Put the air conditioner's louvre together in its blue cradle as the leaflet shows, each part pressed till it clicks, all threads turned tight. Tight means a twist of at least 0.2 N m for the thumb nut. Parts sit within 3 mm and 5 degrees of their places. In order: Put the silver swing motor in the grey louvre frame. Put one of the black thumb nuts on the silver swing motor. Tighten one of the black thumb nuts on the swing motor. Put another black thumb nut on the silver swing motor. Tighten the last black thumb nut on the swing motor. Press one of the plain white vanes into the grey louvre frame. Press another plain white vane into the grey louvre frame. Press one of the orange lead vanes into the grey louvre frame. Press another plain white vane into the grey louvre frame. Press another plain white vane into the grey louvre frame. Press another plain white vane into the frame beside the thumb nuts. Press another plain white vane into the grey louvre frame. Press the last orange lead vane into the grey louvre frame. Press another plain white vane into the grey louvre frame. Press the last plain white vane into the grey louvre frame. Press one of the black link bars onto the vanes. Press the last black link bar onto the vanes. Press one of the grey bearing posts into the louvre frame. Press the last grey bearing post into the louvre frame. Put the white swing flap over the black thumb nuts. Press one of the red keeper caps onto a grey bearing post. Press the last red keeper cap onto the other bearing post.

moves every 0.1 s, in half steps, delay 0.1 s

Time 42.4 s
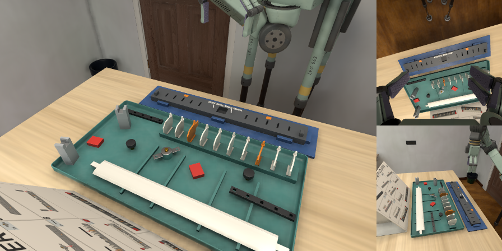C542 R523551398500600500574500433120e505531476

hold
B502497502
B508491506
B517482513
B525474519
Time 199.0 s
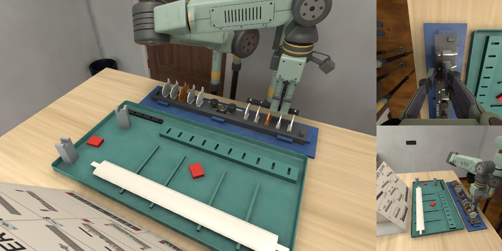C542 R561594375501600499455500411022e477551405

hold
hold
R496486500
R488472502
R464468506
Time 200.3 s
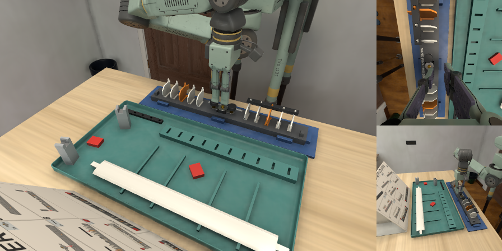C542 R516590382501600499455500411022e459553450

R379520520e498506601
R379524520e503510589
R374526520e510498586
R376528519e508506570
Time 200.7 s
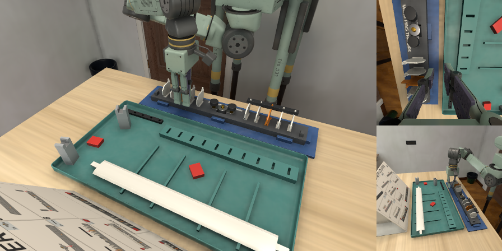C542 R490595387501600500455500411022e459555470

R378530518e503522553
R385534519501498502500e507514542
R393538517e510498536
R422540510
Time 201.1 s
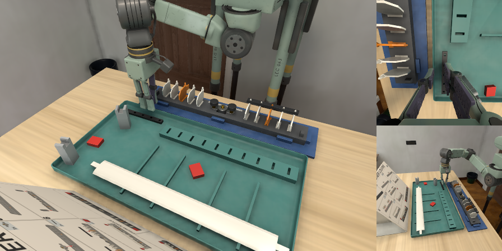C542 R465602391501600500456501410022e461557480

R453540505
R478528501
hold
hold
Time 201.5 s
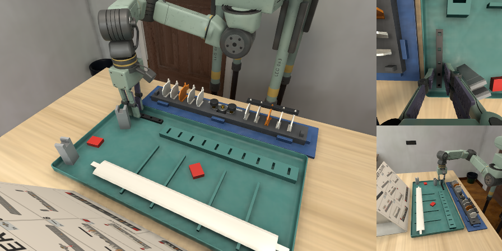C542 R459607392501600500456500410022e460560481

hold
hold
R502508499
R502516499500500500489
R500514500
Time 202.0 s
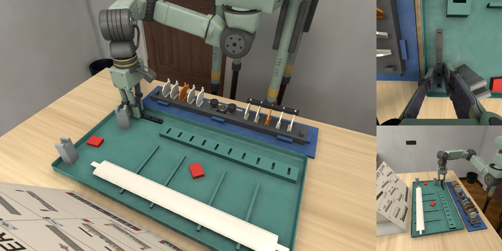C542 R459608392500600500456500410022e460560481

R499506498
hold
hold
hold
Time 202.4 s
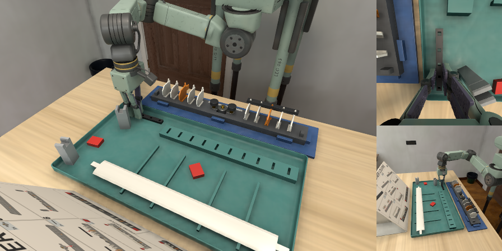C542 R459610392500600500456500410014e460560481

R504474503500500500493
R510448506500500500493
R533428519500502500493
R556424533
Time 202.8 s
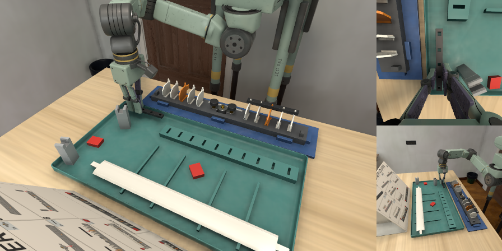C542 R462600393500600500456500410014e462556482

R582430547
R598442556
R603456561
R596470555501502497500
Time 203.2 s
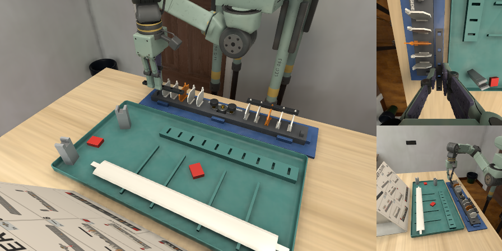C542 R481588404499600499455499411013e467549491

R572490541
R545508526
R523518513e506500511
R508520502
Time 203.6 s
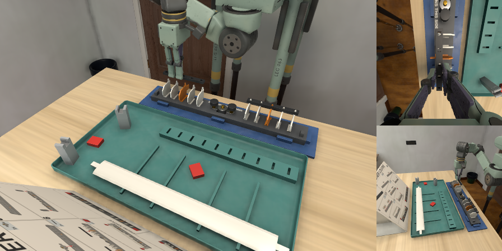C542 R492587410500600499455500411013e470548495

hold
R500506500
hold
hold
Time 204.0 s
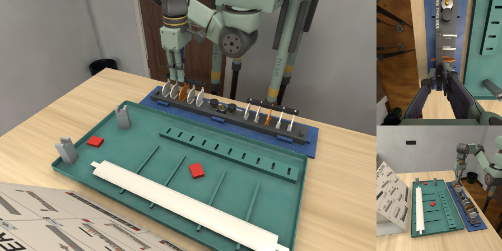C542 R492590410501600500455500411013e470549496

hold
R499502498
R499506498501500502500
R500510500
R500512500
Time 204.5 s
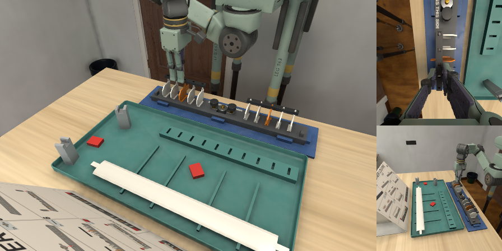C542 R492591410500600500455500411013e470549496

R500512500
R500512500
R500512500
hold
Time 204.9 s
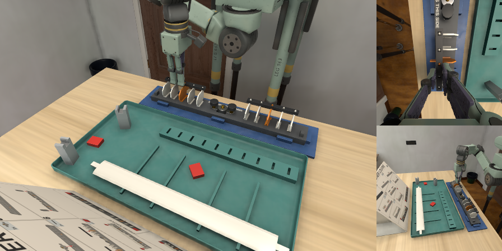C542 R492593410500600500455500411013e469549496

hold
R500508500
R500514500
R500518500
R500520500
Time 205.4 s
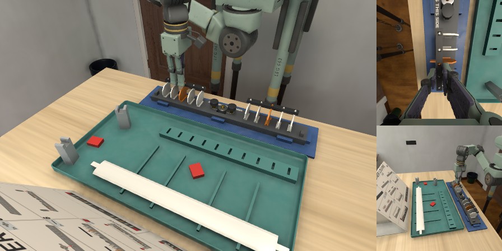C542 R492594410500600500454500411013e469550496

R500520500
R500520500500500500500
R500514500
R500506500
R500502500
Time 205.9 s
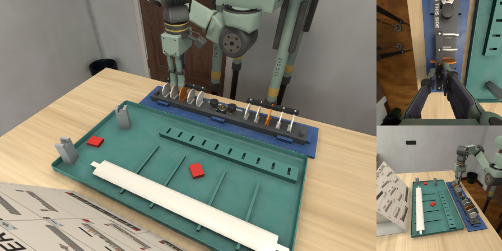C542 R492594410500600500454499411013e469550496

R500498500
hold
hold
R500498500500500500510
R500498500500500500509
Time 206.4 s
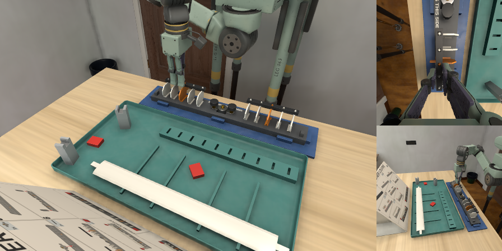C542 R492594410500600500454500411015e469550496

hold
hold
hold
hold
R496488497500502500500
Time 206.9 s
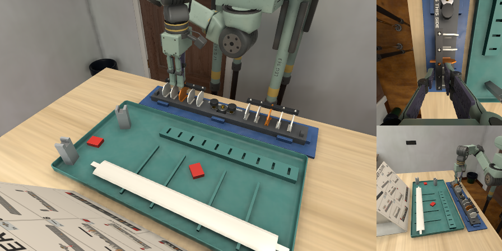C542 R492593410500600500454500411022e469550496

R489476492500508500504
R472472477500522500500
R450474461500538500509
R426476442500556500500e485484451
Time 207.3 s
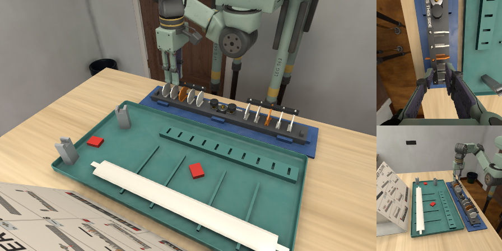C542 R486588406500600500441500419030e470545493

R409480428500568500508e480486438
R401490421500574500500e481488431
R400496420498576501508e478498425
R407504425498572501500e480502429
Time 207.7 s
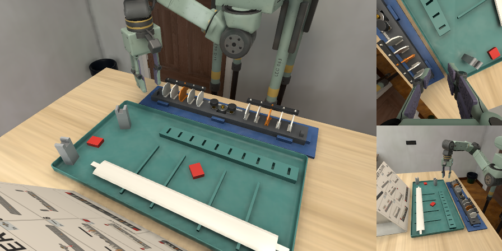C542 R467585390501600500409501459041e465544478

R414512433499566503504
R437524450499548503500
R460532467499532503500
R481524485
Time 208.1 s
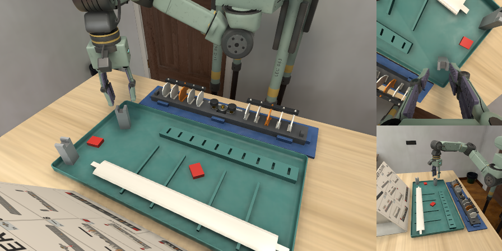C542 R453590379501600501400501494045e463544467

hold
hold
R501500502498500501500
hold
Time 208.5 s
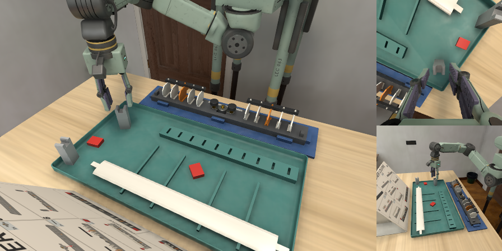C542 R452591379500600500400500496045e463544467

hold
hold
R502512499
R501524502
R501530502
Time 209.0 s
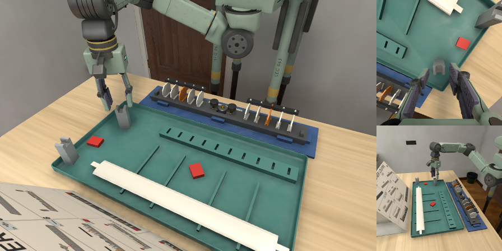C542 R452592379500600500400500496045e462545468

R500526500500500500483
R500520500
R500512500
hold
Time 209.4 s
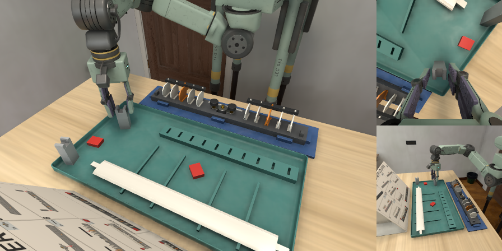C542 R452597379500600500400500496034e462547468

hold
R506480511500490500490
R516460525500476500490
R532450551500454500490
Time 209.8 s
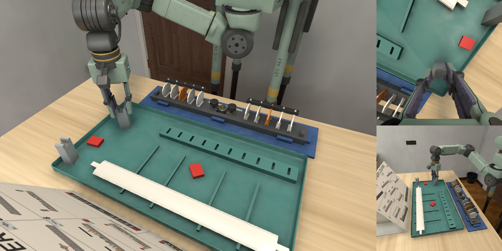C542 R453596379500600500400500493030e462547469

R545456571500436500500
R554464587502422499500
R556472592502416499500
R556480592502416499500
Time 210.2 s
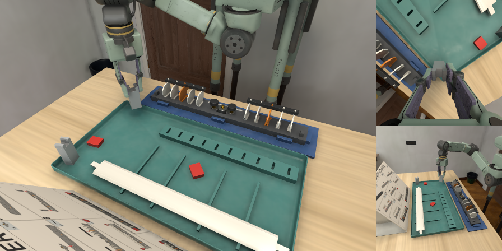C542 R463586396499600499416499446029e465549486

R551488582502426499500e524514571
R538500562504444498500e526502557
R524508537503464496500e523492538
R511516517501482497500e517492523
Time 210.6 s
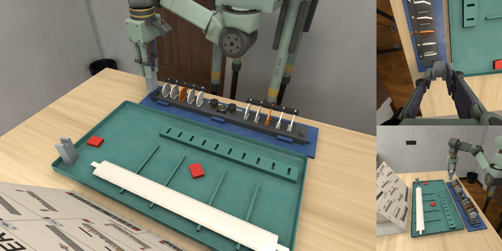C542 R472584411499600499450499413029e470551498

R504518507e514488513
R501512502e506496506
Re503496501
hold
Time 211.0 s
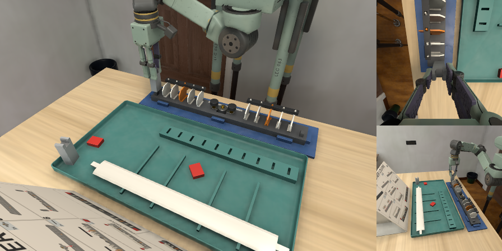C542 R473587412500600500454500411029e472549500

R500500500
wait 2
R500502500
R500508500502500499500
R500510500
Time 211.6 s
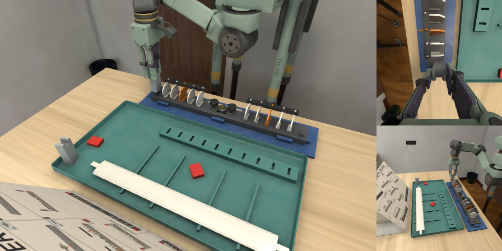C542 R473587412500600500454500411029e472549500

R499512498
R500512500
R500512500
R500512500
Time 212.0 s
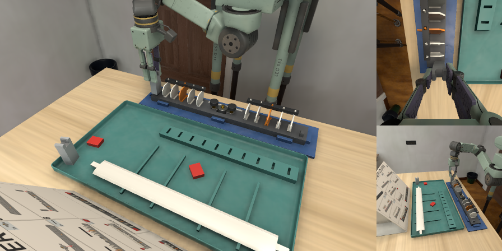C542 R473590412500600500454500411029e471550500

R500510500
hold
hold
R500508500
